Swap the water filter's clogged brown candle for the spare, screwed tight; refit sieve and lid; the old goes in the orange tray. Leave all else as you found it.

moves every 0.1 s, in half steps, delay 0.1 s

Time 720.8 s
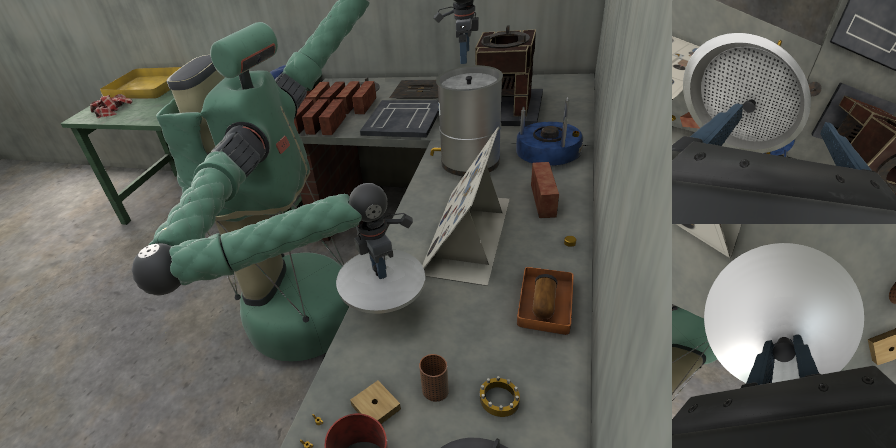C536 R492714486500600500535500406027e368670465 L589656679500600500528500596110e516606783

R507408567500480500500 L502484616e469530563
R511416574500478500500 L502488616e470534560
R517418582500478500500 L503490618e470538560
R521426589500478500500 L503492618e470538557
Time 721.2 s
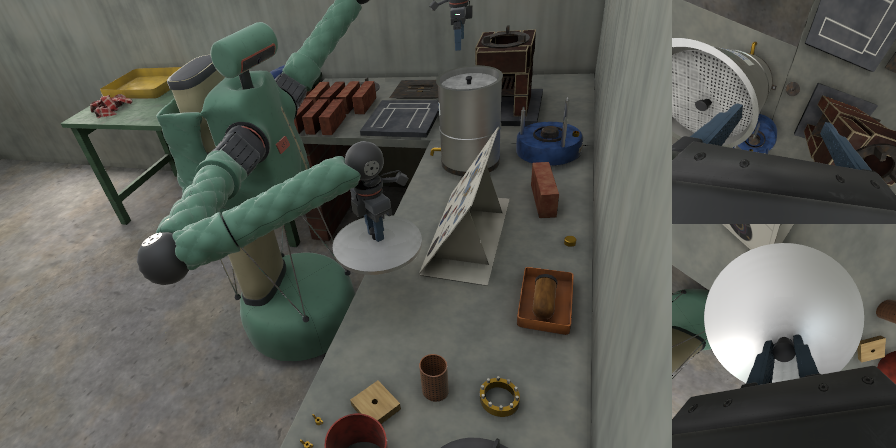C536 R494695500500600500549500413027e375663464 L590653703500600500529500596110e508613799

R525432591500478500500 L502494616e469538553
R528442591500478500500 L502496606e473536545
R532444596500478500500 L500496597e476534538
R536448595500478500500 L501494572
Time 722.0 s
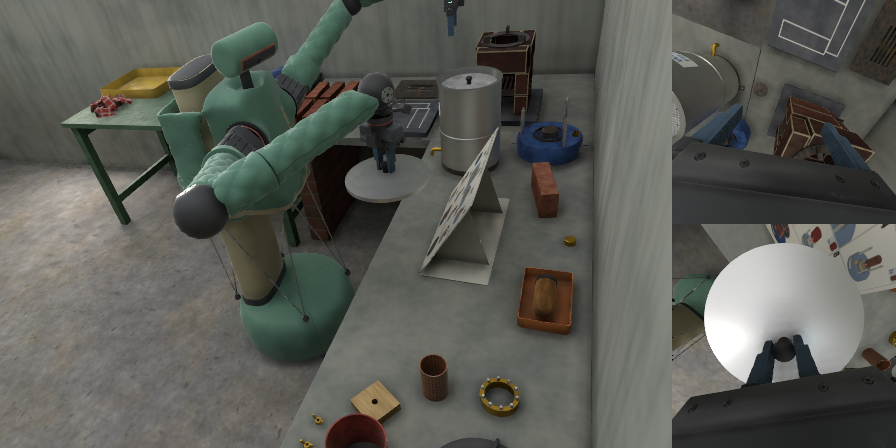C536 R509671541500600500576500435027e409636471 L591652738500600500529500596110e496626817

R546466595502478499500e596448538
R548468594502478499500e595448544
R549470593500478500500e597450550
R551474595500478500500e599458553
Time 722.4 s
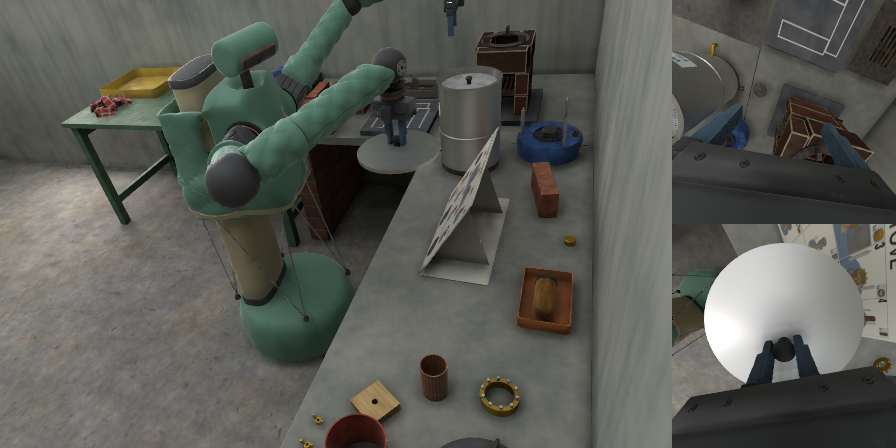C536 R518665560500600500584500446027e424627477 L591652738500600500528500596110e496626817

R553476595502478499500e600462558
R554478592502480499500e596468558
R554478589502480499500e595472564
R557478590499478498500e596476568
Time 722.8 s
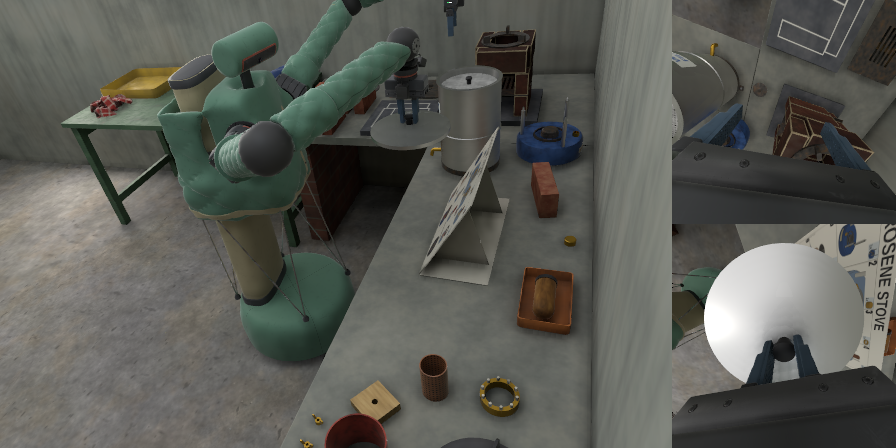C536 R530661580500600500592500460027e443618489 L591652738500600500528500596110e496626817

R557480590499478498500e595480571
R558484591500478500500e593484575
R561484592502478499500e591488579
R563484591502478499500e588492581
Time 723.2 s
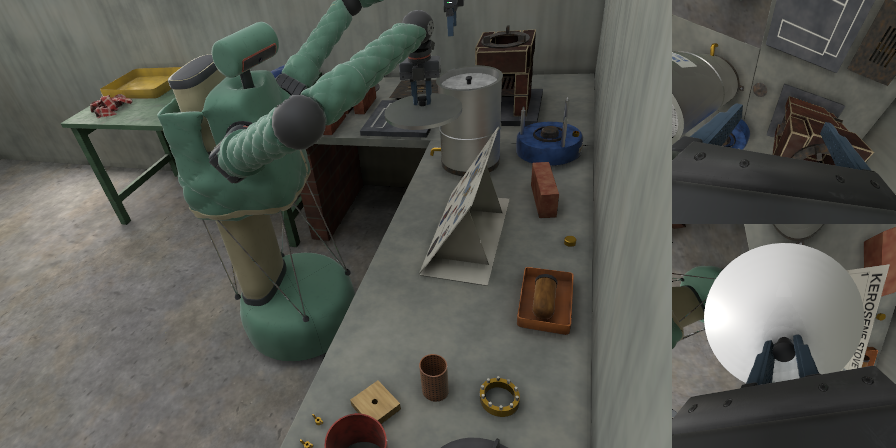C536 R542657599499600499597500475027e461613503 L591652738500600500529500596110e496626817

R563486591502478499500e588496584
R560488587500478500500e583500585
R562488586499478498500e581504589
R563490585500478497500e578508591
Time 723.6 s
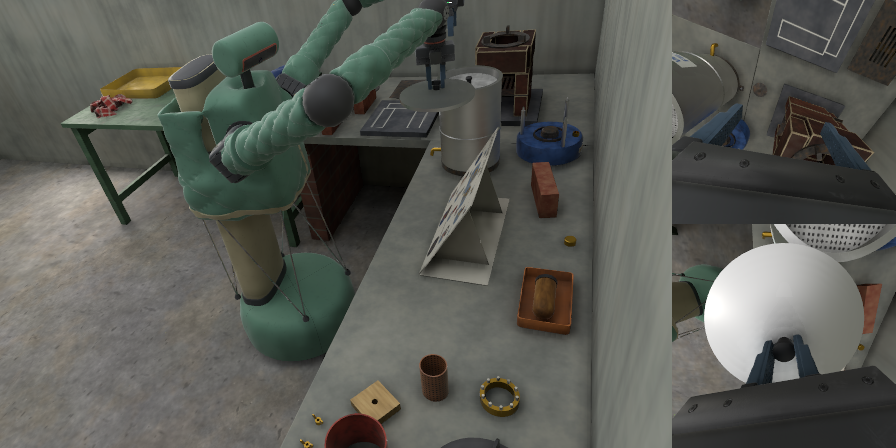C536 R558655621499600500600501493027e481610525 L591652738500600500529500596110e496626817

R566492588502478499500e577512597
R566494585502478499500e573514601
R567496587500480500500e570518605
R567498583499482498500e566522605
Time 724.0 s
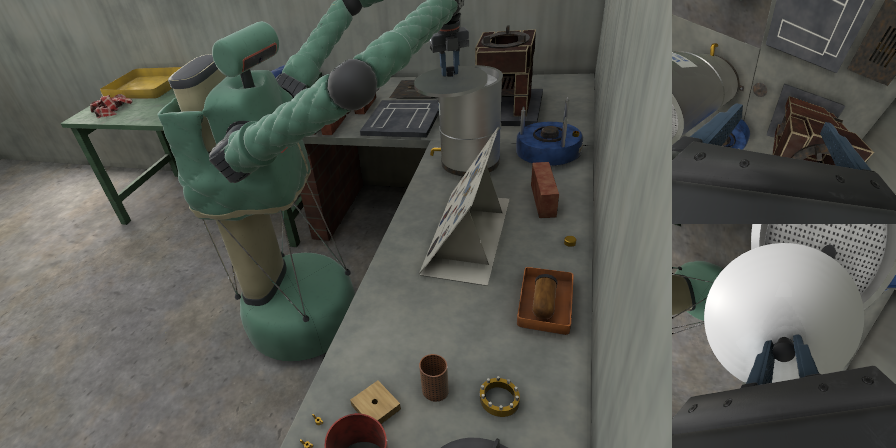C536 R570654638499600500600501508027e491611539 L591652738500600500529500596110e496626817

R565500581500484497500e560522607
R558504571500488497500e551526599
R548510554502492499500e542524583
R530518533e532526556
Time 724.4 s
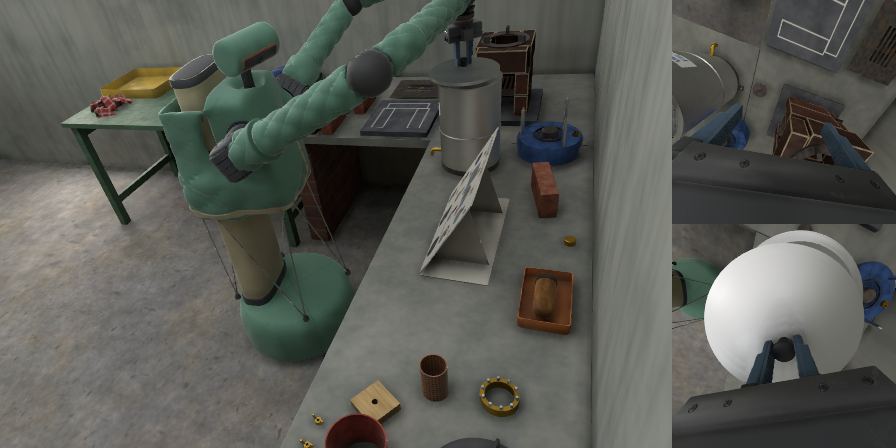C536 R585655655500600500598500519027e502614559 L591652738500600500529500596110e496626817

R512522513
R501514502
R499504498
hold
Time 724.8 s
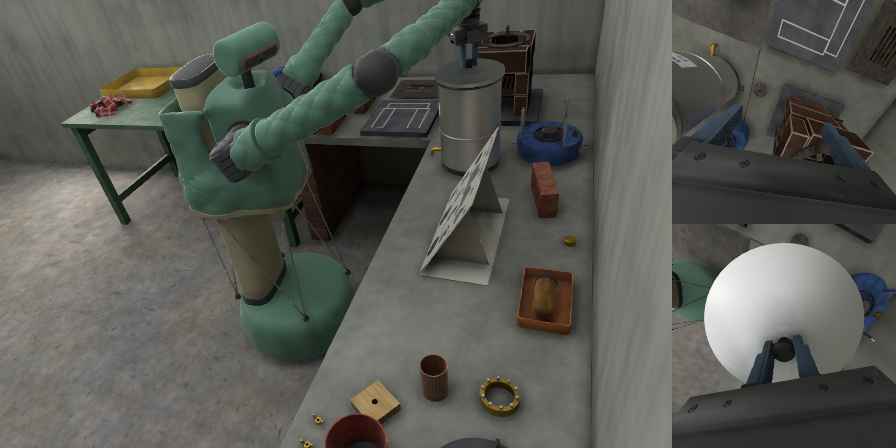C536 R589660660500600500598500521027e505617565 L591652738500600500529500596110e496626817

hold
hold
hold
hold
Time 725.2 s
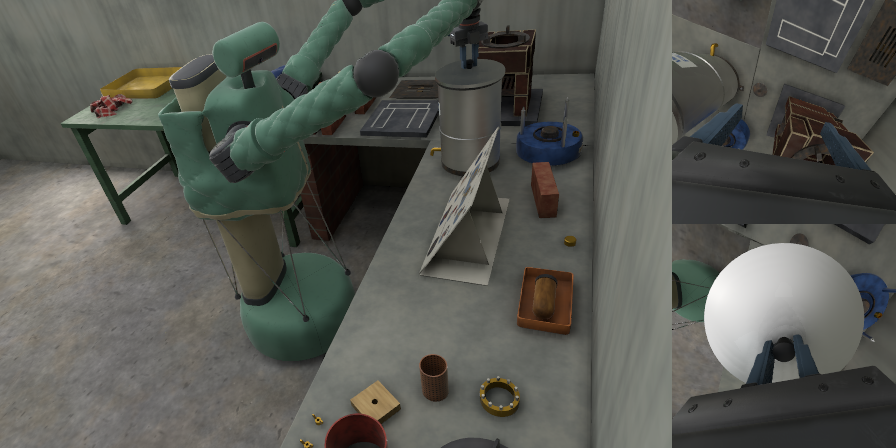C536 R589660660500600500598500521027e505617565 L591652738500600500528500596110e496626817

hold
R496496498 L496494495
R495496496 L495494494
R495496494 L495494494
hold
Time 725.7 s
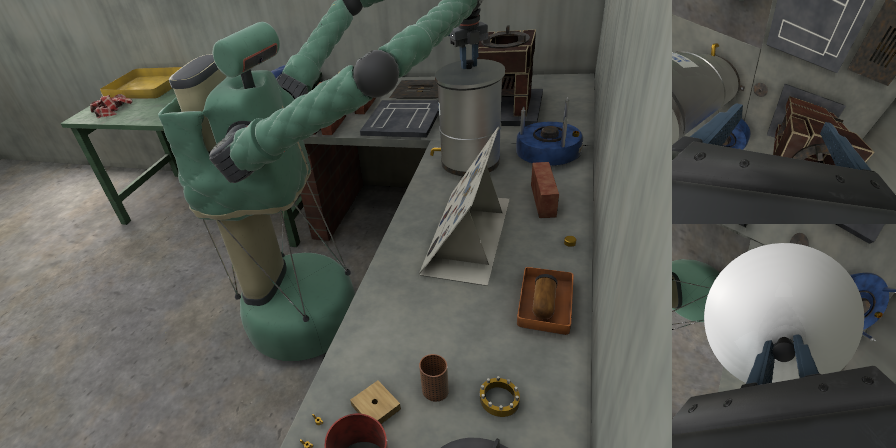C536 R589660660500600500598500521027e505617564 L591652737500600500529500596110e496625816

hold
hold
R496496501
R496500501
R497504502
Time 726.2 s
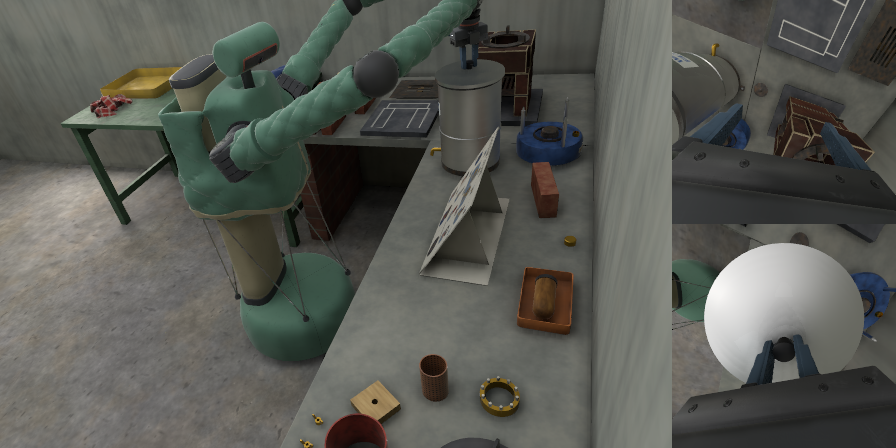C536 R589661660500600500598500521027e505617564 L591652737500600500529500596110e496625816

R497508500
R497508500
R496508498
R496506498
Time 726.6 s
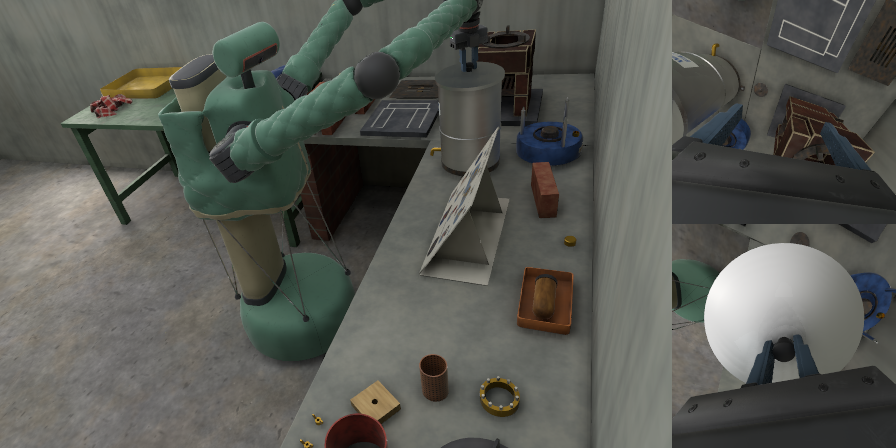C536 R589663660500600500598500521027e506618564 L591652737500600500529500596110e496625816

R496506498
R497506500
R499506498
R498506497
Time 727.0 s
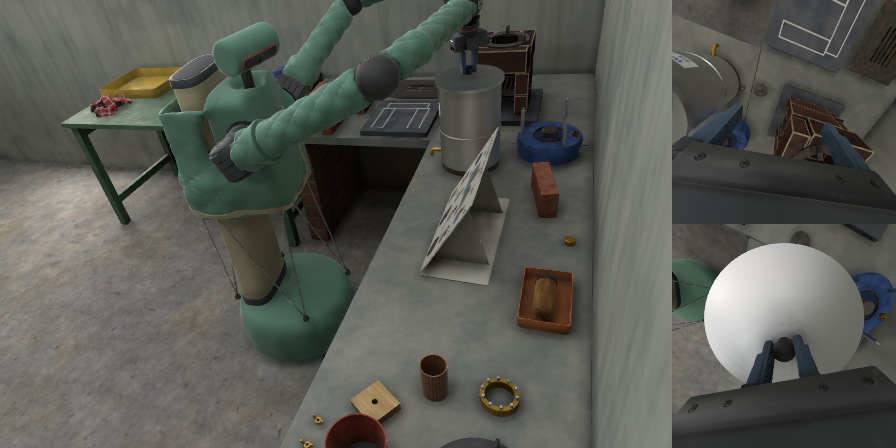C536 R589665660500600500598500521027e506619563 L591652737500600500529500596110e496625816

R496496498
hold
hold
R499496498
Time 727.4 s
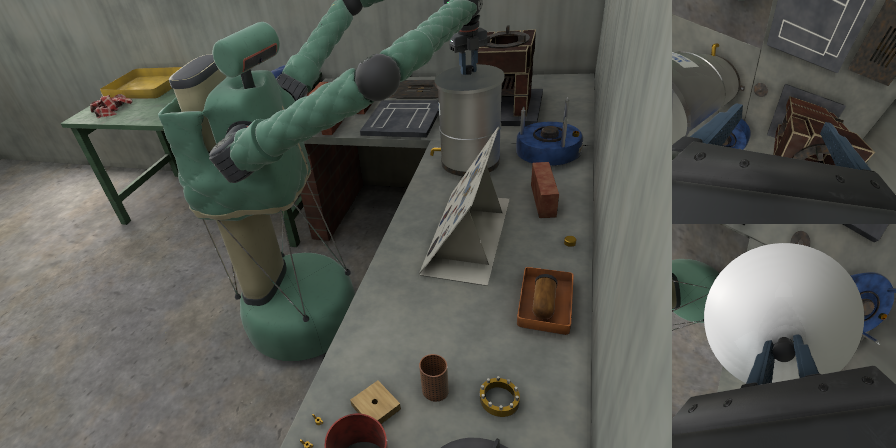C536 R589665660500600500598500521027e506619563 L591652737500600500528500596110e496625816

hold
hold
R496496498500500500533
hold
hold
